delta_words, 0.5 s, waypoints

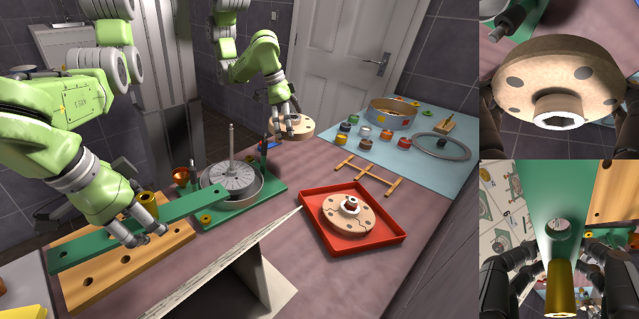R -157 347 278, 32 92 22, -56 -1 83, 26, tips 18 -22 145, 18 20 145, -18 27 146, -18 -26 146. L 174 388 720, 40 90 -15, 36 0 93, 126, tips 19 78 143, 18 -78 142, -18 -79 142, -18 79 143. Base. Camera 590, 1 59 80, 100 -1 0

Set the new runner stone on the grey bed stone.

R left 1 up 5 away 1 tipaway 0 close 15t500511496i501483494m501468485r501532485 L left 56 up 76 near 27 cw 20 close 1t498469507i501549507m501556506r501442506 B500500500
